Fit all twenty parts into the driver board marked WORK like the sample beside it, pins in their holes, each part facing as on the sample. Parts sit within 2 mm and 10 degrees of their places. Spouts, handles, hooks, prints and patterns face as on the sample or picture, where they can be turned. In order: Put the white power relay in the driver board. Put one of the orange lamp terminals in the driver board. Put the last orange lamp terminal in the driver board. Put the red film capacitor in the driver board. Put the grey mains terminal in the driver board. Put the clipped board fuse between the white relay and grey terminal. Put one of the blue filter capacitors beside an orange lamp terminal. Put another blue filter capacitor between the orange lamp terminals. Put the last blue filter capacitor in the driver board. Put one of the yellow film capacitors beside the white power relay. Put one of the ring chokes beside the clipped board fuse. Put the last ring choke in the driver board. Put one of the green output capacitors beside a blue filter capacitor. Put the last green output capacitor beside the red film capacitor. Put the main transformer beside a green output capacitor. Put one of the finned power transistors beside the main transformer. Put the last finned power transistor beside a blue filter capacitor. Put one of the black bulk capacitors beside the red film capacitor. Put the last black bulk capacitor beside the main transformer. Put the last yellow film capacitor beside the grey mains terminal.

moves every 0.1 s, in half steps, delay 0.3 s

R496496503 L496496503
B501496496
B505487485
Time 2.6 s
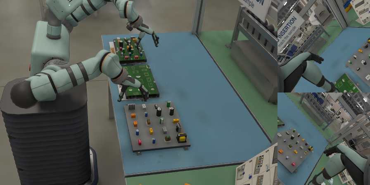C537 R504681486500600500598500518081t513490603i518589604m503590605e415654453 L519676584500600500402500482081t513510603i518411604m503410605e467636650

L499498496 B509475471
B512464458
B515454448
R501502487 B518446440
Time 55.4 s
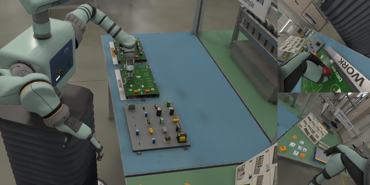C537 R472652391500600500596500473081t513490603i518589604m503590605e376611405 L498749618500600498482502598008t513475605i513445605m505464556e440662651

L499496498498500497500
L499498498
L500500497
L502502499
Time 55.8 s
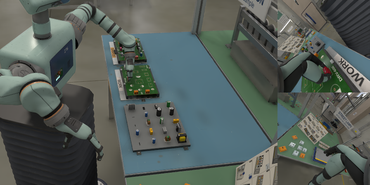C537 R472652391500600500596500473081t513490603i518589604m503590605e376611405 L498748618501600497482503598008t513475605i513445605m505464556e440662652

L502502499
L500500500
L498500501
hold
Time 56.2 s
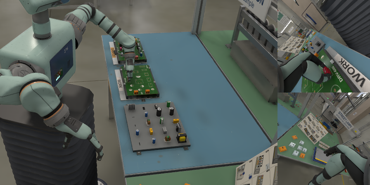C537 R472652391500600500596500473081t513490603i518589604m503590605e376611405 L499749618501600497482503598008t513475605i513445605m505464556e439663651

hold
hold
Lt500496499i500504499
Lt500499500i500501500
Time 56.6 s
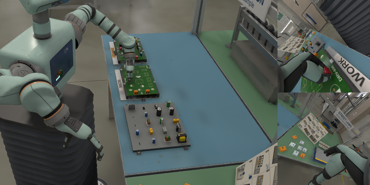C537 R472652392500600500596500473081t513490603i518589604m503590605e376611405 L499750618501600497482503598008t513475605i513445605m505464556e439664651

Lt500501500i500499500
Lt500502500i500498500
Lt500502500i500498500
Lt500503500i500497500
Lt500505500i500496500m500500503
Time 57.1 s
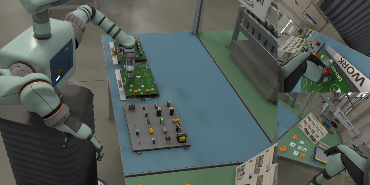C537 R472652391500600500596500473081t513490603i518589604m503590605e376611405 L499750618501600497482503598010t513476605i513444606m505464556e439664651

Li500498500m500500504
Lm500500505
Lm500500504
L499488498m500500502
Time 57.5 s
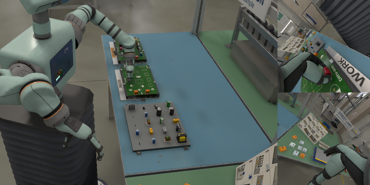C537 R472652391500600500596500473081t513490603i518589604m503590605e376611405 L499749618501600497482503598016t512480605i513440606m505464557e439664651

L499470498m500500502
L506460485
L519462458e526466501
L530472430t500504500i499496500
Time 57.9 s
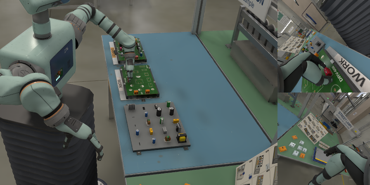C537 R472652392500600500596500473081t513490603i518589604m503590605e376611405 L499748618501600497482503598018t512482605i513440606m505464561e439663651

L541484409t500506500i499494500
L549490396500498500500i500494500
L551494389
L551496389500500500500
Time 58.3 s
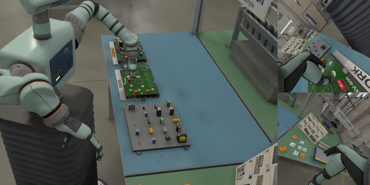C537 R471652392500600500596500473081t513490603i518589604m503590605e376611405 L502742609501600497482503598019t512483605i513439606m505464562e444657651

L551496389500500500500
L550496387500500500500
L550496387
L550496387500500500500
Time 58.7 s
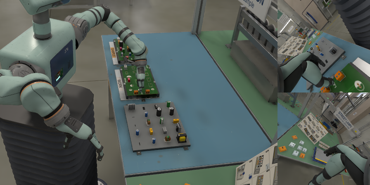C537 R472652391500600500596500473081t513490603i518589604m503590605e376611405 L513741586501600498481502598027t512488605i513433606m505464562e460663647

L552496389502498499500
L552496389502498499500
L549496388
L547500392
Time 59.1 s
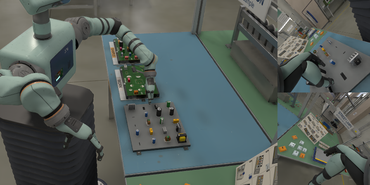C537 R472652391500600500596500473081t513490603i518589604m503590605e376611405 L526741558500600499481501598027t512488605i513433606m505464562e476677637

L545504396502500499500
L538512411
L531520432
L519524456
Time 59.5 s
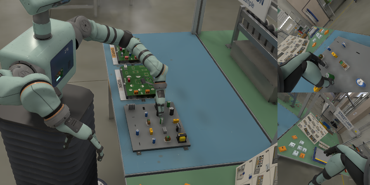C537 R472652391500600500596500473081t513490603i518589604m503590605e376611405 L538741534500600500481500598027t512488605i513433606m505464562e491686618

L508524481
L502516496
L498506501
hold
